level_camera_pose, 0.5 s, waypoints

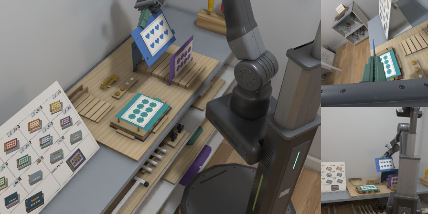R -75 839 1315, -30 45 -84, -71 48 51, 1. Base. Camera 1961, 0 69 72, 100 1 0
R481710579470545416429548551001 B500500500

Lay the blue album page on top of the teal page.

R465730548485536408465585539000
